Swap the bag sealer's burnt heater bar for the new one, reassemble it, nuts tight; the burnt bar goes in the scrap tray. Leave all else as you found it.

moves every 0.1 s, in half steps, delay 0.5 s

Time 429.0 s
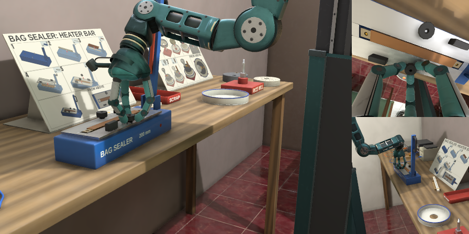C515 R472561482499600501554500584022t500480652i518510652m485509652e542509469

R502500500500606500500t500497500i502501500m499501499
R502500500500614500500t500496500i503502500m497502499
R500500500500614500500i503502500
R500500500500612502500t500501500i499499500m500500501
R500500500502610502500t500505500i495497500m502499501
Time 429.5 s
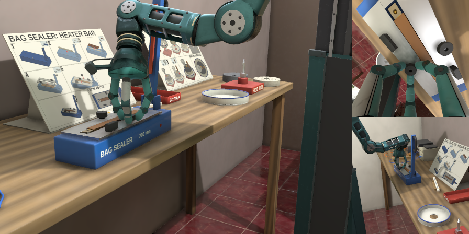C515 R472561482499600500511500599025t500479652i519511653m483510653e535506473

R500498498502608502500i495497500m503498501
R498498498503578504500t500501500i495497500m503498500
Rt500503498i497498498m504498498
R500500500500478500500t500506497i493496495m507496496
R500500500500430498500t500504498i496497497m504498497
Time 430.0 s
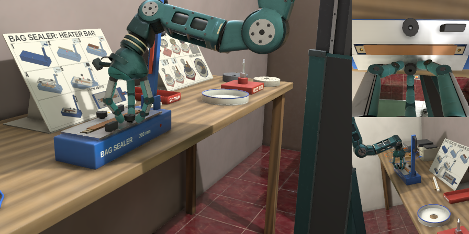C515 R472561482501600500589499545032t500475652i522513653m480511652e548511466

R500498500500402500500
R500498500500390500500
R500498500500388500500t500504498i495497497m504498498
R500498500498388500500t500505498i493496497m505497498
R500498500498388500500
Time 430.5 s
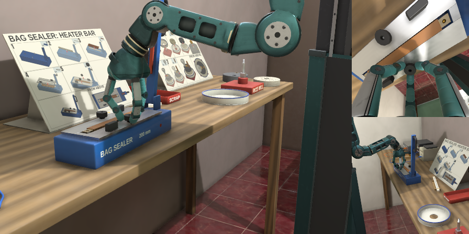C515 R472561481500600500600500500023t500479652i517510652m484509652e553512463

R500498500500388500500
R500498498500414500500t500502499i496498498m503499499
Rt500499500i501500500m500500499
R500498498500516498500m499500500
R502500498500570498500t500498500i502501500m499501500
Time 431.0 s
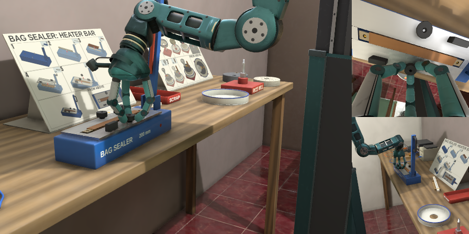C515 R472561482500600501558500582023t500479651i518510652m484509651e543509469

R502500500500602500500t500497500i502501500m499501500
R502500500500612500500i502501500m498501500
R500500500500614500500
R500500500502614502500t500499500i502501500m497502500
R500500500502610502500t500503501i496498500m503499501
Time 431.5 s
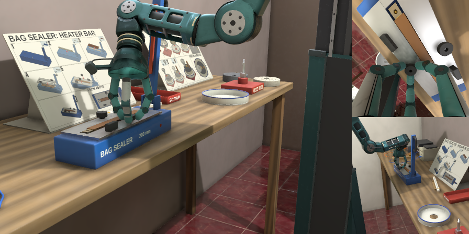C515 R472561482499600500509500600025t500479651i519511652m483510652e534506473

R500500500502608502500t500503501i496498500m503498501
R498498500503586504500t500503501
Rt500501500i499500500m501499500
R500500500500490500500t500504498i496498498m504498497
R502500500500440498500t500506497i492496496m508496496
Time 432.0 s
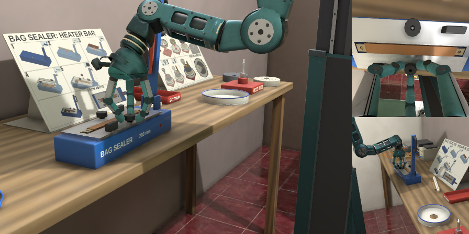C515 R472561481501600500587499548031t500476652i521512652m480511652e548511466

R502500500500406500500t500505498i494496497m506497497
R500500500500392500500t500506498i493496498m506496498
R500500500498388500500i493496497m506496497
R500500500498388500500
R500500500500388500500
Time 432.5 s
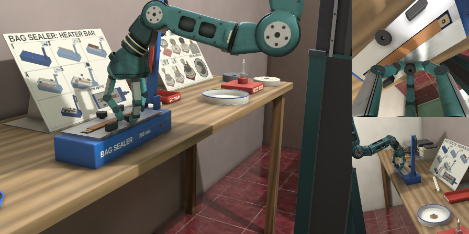C515 R472561481500600501600500497024t500478653i518510652m483510652e553512463

R500500498500388500500
R500498498500406498500t500504499i495497498m504498499
R500498498498450498500t500501500i499500500m501500500
R500500498500504498500t500499500i501500500m499500500
R502500498500560500500t500498500i501501500
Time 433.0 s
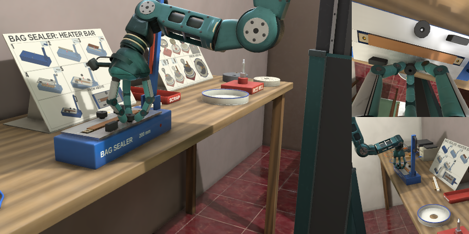C515 R472561482499600500561500579022t500479652i517510652m485509651e543510469

R502500498502598500500t500497500i502501500m499501500
R502500500500612500500t500497500i502501500m498501500
R500500500500614500500t500497500i503502500m497502500
R500500500500614502500
R500500500502612502500t500505500i496498500m503498500
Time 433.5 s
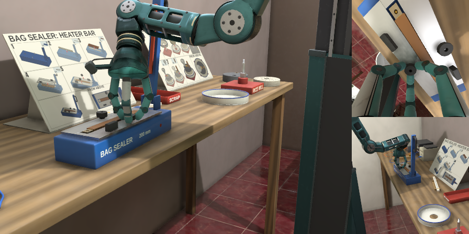C515 R472561482499600500507500600024t500479652i518510652m483510652e534506473

R500500500502610502500t500505500
R498498498503596504500t500505500
R498498500501556504500t500502499i498499499m501499499
R500498500500518502500t500505497i495497497m504497497
Ri494497497
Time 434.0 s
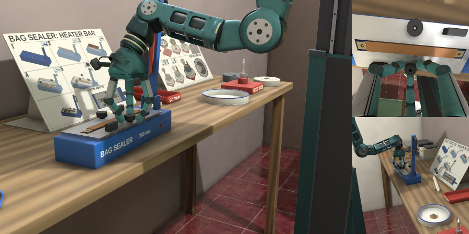C515 R472561481501600500585499552032t500475652i522512653m480511652e547511466

R500500500t500505498
Rm504498499
R500498500500496500500
R500498500500482500500
R502500500500446500500
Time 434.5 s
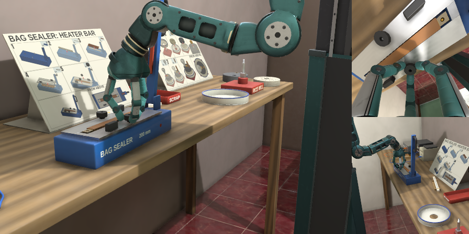C515 R472561481500600500600500490024t500479652i518510652m484509652e553512463

R502500500500412500500
R500500502500392500500t500505498i494497497m505497498
R500500500500388500500t500506498i493496497
R500498500500388500500i492496497m506497497
R500498500500388500500t500506498
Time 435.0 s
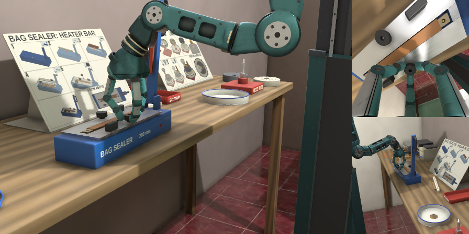C515 R472561481500600500600500496023t500479652i517510652m484509652e553512463

R500500500500388498500i492495496
R500500498500398498500t500504498i494497497m504498498
R500498498498442498500t500501499i498499499m501499499
R500498498498494498500t500499500i501500500m499500500
R500500498500550500500t500498500i501501500
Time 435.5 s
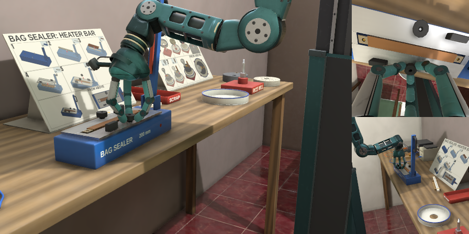C515 R472561482499600501564500577022t500480652i518510652m485509652e544510469

R502500498502592500500t500497500i502501500m499500500
R502500500502610500500t500497500i503501500m499501500
R502500500500612500500t500497500i504502500m497502500
R500500500500612502500m496502500
R500500500500614502500t500503500i497498500m502499500
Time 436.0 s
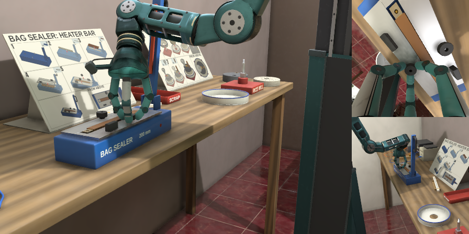C515 R472561482500600499505501600024t500479652i518510652m483510652e534506473

R500500500502610502500
R498498498502600502500t500504501
R498498498503560504500t500499500i496497500m503498500
R500500500500512502500t500503499i497498499m502499499
R502500502500456500500t500505497i493496496m505497497
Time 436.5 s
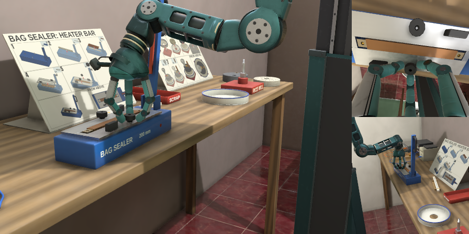C515 R472561481501600500583499556032t500475652i522513652m480511652e547511467

R500500502500412500500t500504498i495497497m503498498
R500500500500392500500t500506498i495497497m505497498
R500498500500388500500i494497498
R498500500500386500500t500506498i493496497m506496498
R498500500500388500500t500506498i492495497
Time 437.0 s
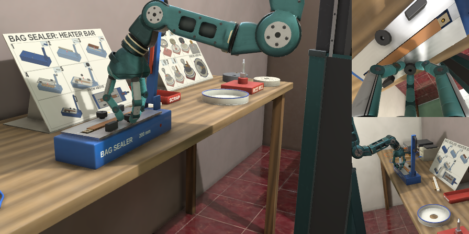C515 R472561481500600500600500494024t500478652i518510653m484509652e553512463

R500500498500388500500m506496497
R500500498500396498500t500504499i494497498m505497498
R500500498498436498500t500501499i498499499m502499499
R500500498500486498500t500499500i500500499m499500500
R500500498500544500500t500498500i501501500m499501500
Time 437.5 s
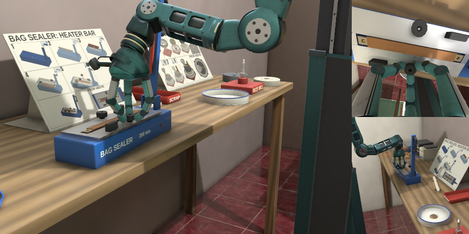C515 R472561482500600501566500576022t500479652i517510652m485509651e544510468

R502500498502588500500t500498500i502501500m499501500
R502500498500610500500t500497500i502501500m499501500
R500500500500614500500t500497500i503502500m498501500
R500500500500614500500
R500500500502612502500t500502500i498499500m502499500
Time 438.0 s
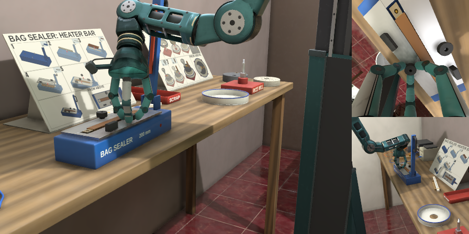C515 R472561482499600499504501600024t500479652i518510652m484509652e534506473

R500500500502610502500t500504500i496498500m503498500
R500500500502604502500
R498498500503566504500t500504500i496498500
R498498500502518502500t500502499i497498499m503498499
R500500500500460500500t500505497i493496496m507496496
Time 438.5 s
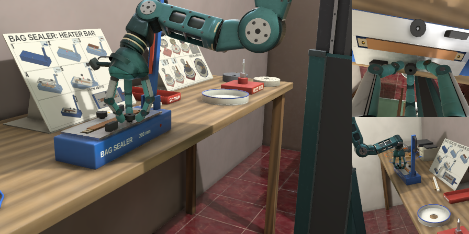C515 R472561481501600500576500566030t500475652i521512652m482511652e547510467

R500500500500414500500i493496496m508496496
R500500500500392500500t500507498i492496497m508496497
R500498500500388500500i493496497
R498498500498388500500t500506498
R498500500498388500500i492495496
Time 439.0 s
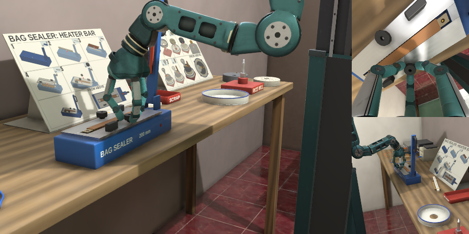C515 R472561481500600501600500493024t500478653i518510653m484509652e553512463

R498500500500388500500
R498500498500394500500t500504498i493496497m506497497
R500498498500432498500t500502499i498499499m502499499
R500498498500482498500t500499500i501500500m499500500
R500500498500540500500t500499500i501501500
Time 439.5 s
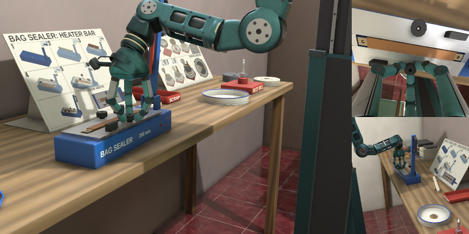C515 R472561482500600501567500574022t500479652i517510652m485509652e544510468

R500500498500586500500t500498500i502501500m499501500
R502500498500608500500t500497500i502501500m499501499
R502500500500612500500t500496500i503502500m497502499
R500502500502612500500t500498500
R500500500502612500500t500501501i498499500m501499501
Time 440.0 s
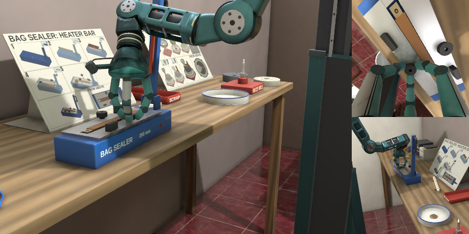C515 R472561482500600500504500600024t500479652i518511652m484509652e533506473

R500500500502610502500t500504501i496498500
R500500500503606504500m503498500
R498500498501570504500t500505500i496498500m503498500
R500498498500522502500t500503498i497498498m504498498
R502500500502464500500t500505497i493496496m507496496
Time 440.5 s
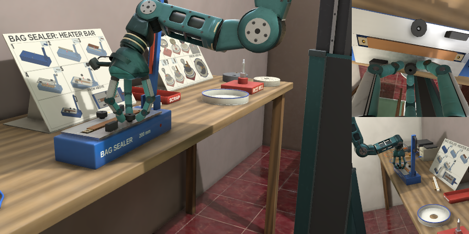C515 R472561481501600500581500559031t500475652i521512652m481511652e546510467

R502500502502418498500
R500500502500394500500t500506498i494497498m505497498
R500498500498388500500t500507498i494496498
R500498500498388500500i493496497m506496498
R498500500500388500500i491495496m507496497
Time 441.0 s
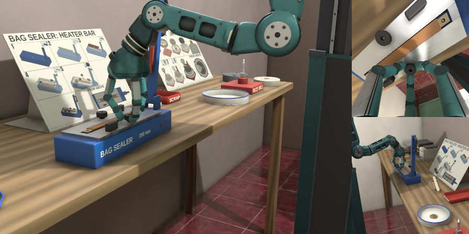C515 R472561481499600500600501493024t500479653i518510653m484509653e553512463

R498500500500388500500
R498500498500392498500t500505498i493495497m506497498
R500498498498428498500t500502499i497498499m503499499
R500498498498474498500t500499500i501500500m500500499
R500500498500534500500t500498500m499500500
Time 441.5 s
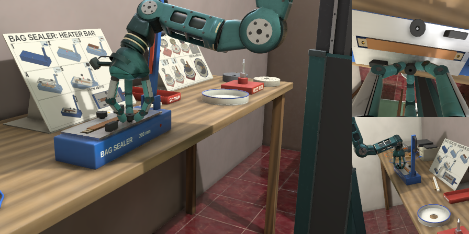C515 R472561481500600500569500573022t500479652i518510652m485509652e545510468

R500500498502582500500t500498500i502501500m499501500
R502500498502608500500t500497500i502501500m499501500
R502500500500612500500t500496500i504502500m497502500
R500500500500612502500
R500500500500612502500t500502500i498499500m501499500
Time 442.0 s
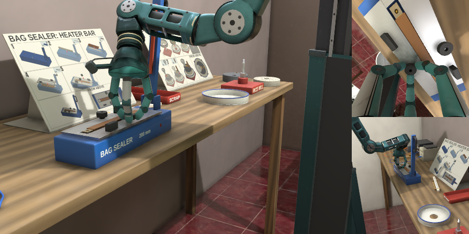C515 R472561482499600499503501600023t500479652i518510652m484509652e533506473

R500500500502612502500t500505500i496498500m504498500
R500500500502608502500
R498500498502576502500t500505500i496497500
R498500500500534502500t500503498i497498498m503498498
Rt500505497i493496496m507496496
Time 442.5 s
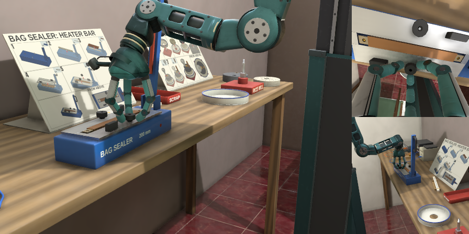C515 R472561481500600500579500561032t500474652i522513652m481511652e546510467

Rm506497497
Rt500503499i496498498m504498498
R500498500
hold
R500496502
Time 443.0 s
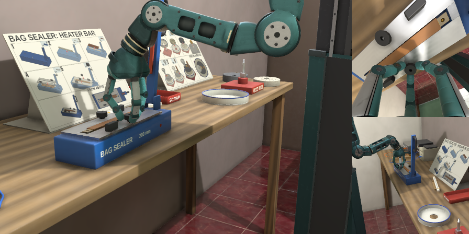C515 R472561481500600500600500491024t500479653i518511653m484509652e553512463

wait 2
R500498500502498500500
R500498500502488500500i495497498m505497498
R500498502500450500500t500504499
R502498502498412500500
R500498502500392500500t500505498m506497497
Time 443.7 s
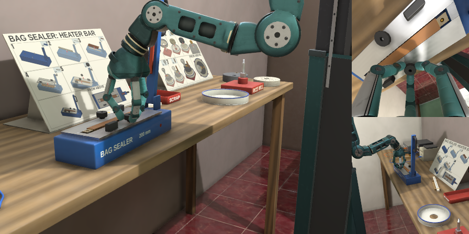C515 R472561481500600500600500491023t500479652i517510652m484509652e553512463

R500498500500388500500i494497497
R500498500500388500500t500506497i493496496m507496496
R500500500498388498500i492495496m508496496
R500500500498386498500
R500500498498394498500t500504499i494497498m506497498
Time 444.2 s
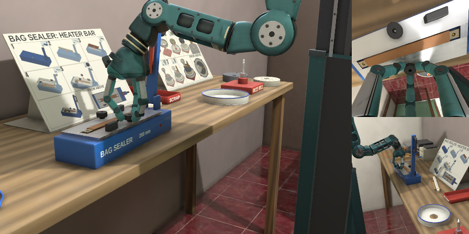C515 R472561481500600501594500533023t500479652i517510652m484509652e551511464

R500498498498436498500t500501499i498499499m502499499
R500498498500486498500t500499500i501500500m499500500
R502500498500544498500t500498500i501501500
R502502498500588498500t500498500i502501500m499501500
R502500500500608500500t500497500i502501500m498501500
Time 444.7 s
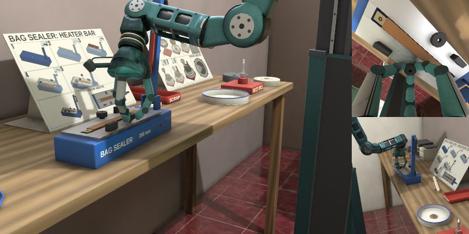C515 R472561482499600500521500598022t500480652i517510651m485509651e538508471

R502500500500612502500i502501500
R502500498500612502500i502501500m496502500
R500500498500612500500t500502501i499499501m502499501
R500500498500612500500t500504501i497498501
R500500498502602502500t500504500m504498500
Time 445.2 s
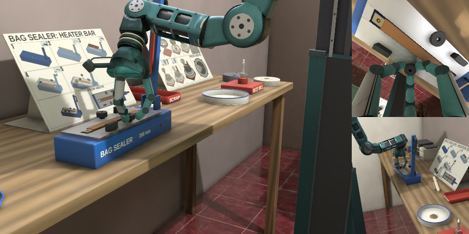C515 R472561482500600500544500590026t500477652i519511652m483510652e538508471

R500500498502564502500i498499500m501499500
R500500500500514502500t500504499i496498498m505497498
R502500500500454500500t500507497i492495495m509495495
R502500500502412500500t500508497i490494495m510494495
R500500502500392500500i491495496
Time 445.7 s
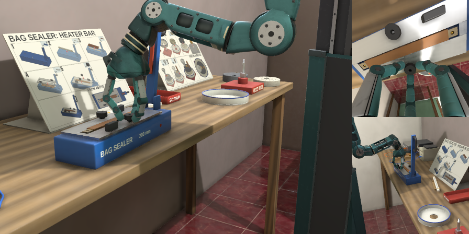C515 R472560482501600500598499520027t500477653i519511652m482510653e551511464

R500500502500388500500
R498500500500386500500
R498500500500388500500i492495496
R498498500498388498500
R500498500498396498500
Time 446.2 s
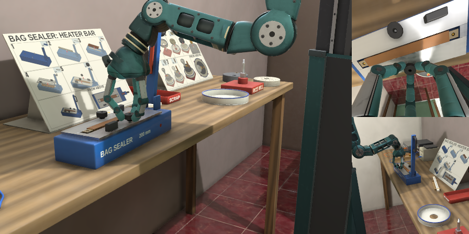C515 R472561481500600501594500533022t500479652i517510652m485509652e551511464

R500498498500434498500
hold
R500500498500496500500
hold
hold
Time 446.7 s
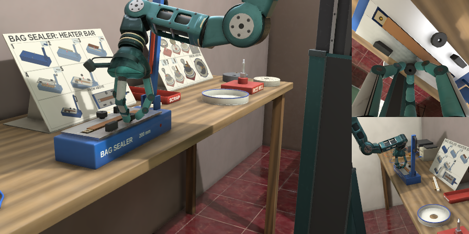C515 R472560482499600500520500598022t500480652i517510652m485509652e538508472

R500500498t500508496i490493495m510494495
R500498498t500512494i484491492m516491492
R500494498t500513494i484490491m516491491
R500492498i484490491m516491491
Rm516491491
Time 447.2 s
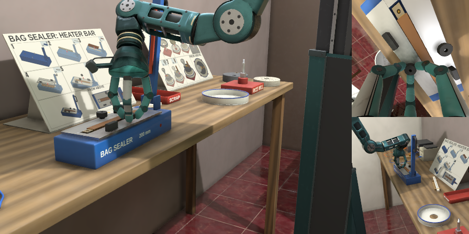C515 R472560482499600499500501600022t500480652i517510652m484509652e533506473

hold
hold
R500494498500508500500
R499488492500516500500
R488484465502516500500
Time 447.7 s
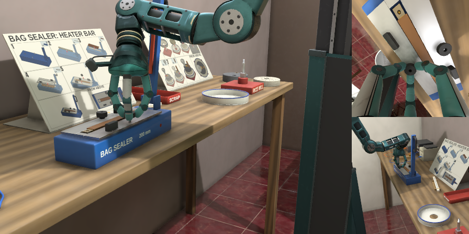C515 R472559482499600499500501600021t500480652i517510652m485509652e533506473

R477484433502510502500
R473484409
R477482398
R480484396500498500500
R482490395500496500500
R477512402498494500500
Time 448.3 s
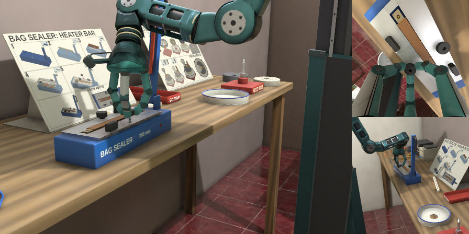C515 R471557479500600500508500600021t500480652i517510652m485509652e533506472

R471540412498494500500
R462564429
R457576446500496500500
R462580466
R473574482498498500500
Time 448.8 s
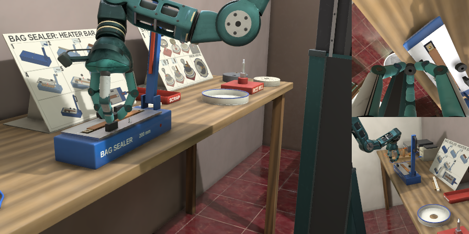C515 R465553453499600501508499600021t500480652i517510652m485509652e531506463

R487556494498498500500
R496536501t500510496i488493494m512493494
R500516502t500503498i496497498m504498498
Rt500499500i501500500m499500500
Rt500499500i501501500m499501500
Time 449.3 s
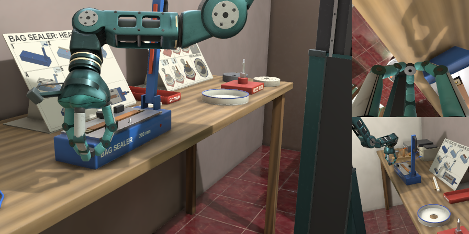C515 R455569435500600501504499600021t500480652i517510652m485509652e521501457

Rt500499500i501501500m499501500
Rt500498500i502501500m498501500
Rt500495500i505503500m494503500
Rt500495500
Rt500497500i503502500m495503500
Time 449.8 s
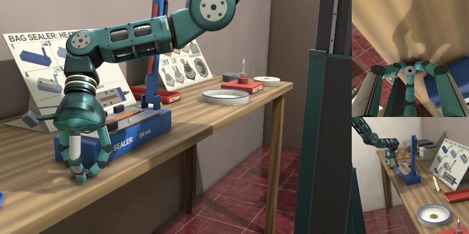C515 R454578434500600501503499600023t500479652i518510652m484509652e516498457

hold
hold
hold
hold
hold
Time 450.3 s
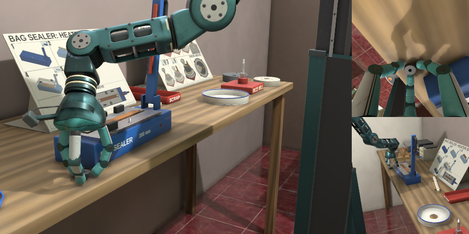C515 R454578435500600500503500600034t500474652i522513652m479512652e517499457

R500502500
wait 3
R500480500
R500458500500502500500
R497440507500510500500
R494432515500522500500
R494438523500530500500
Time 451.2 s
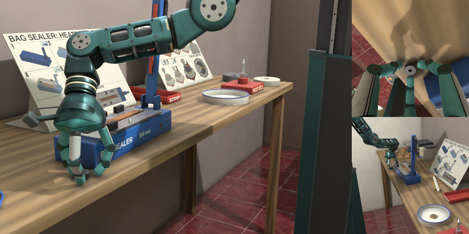C515 R454578435500600501503499600038t500473652i523513652m476514652e516498457

R493448530500534500500
R493462534500536500500
R493468534500538500500
R494474536502538500500
R494478536502536500500
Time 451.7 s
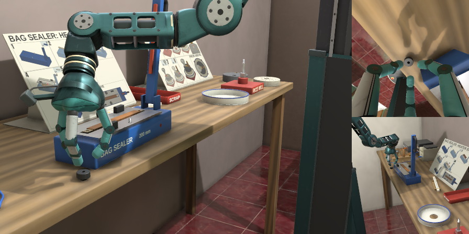C515 R453567436500600500511500599038t500473652i523513652m476514652e520501458

R496484539500536500500
R499490541500536500500
R501494542500536500500
R499496545500536502500
R502498546502536502500
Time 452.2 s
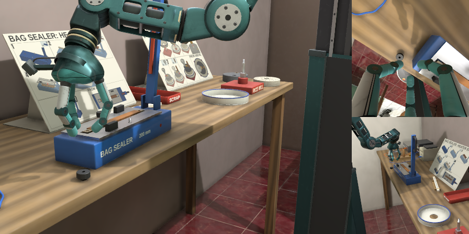C515 R452556445500600500543500590038t500473652i523513652m476514652e525503460

R502502548502536500500
R502502548500536500500
R502502548500536500500
R502502550500536500500
R504502550500536500500
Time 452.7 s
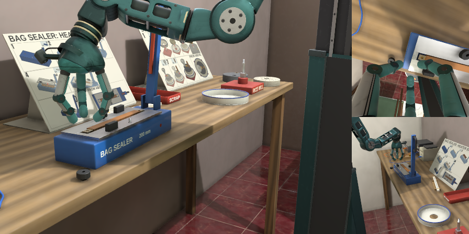C515 R451553455500600500570500571038t500473652i523513652m476514652e529505463

R504502550500536500500
R502502548500536500500
R502500548502536500500
R502500548502536500500
R502500550500536500500
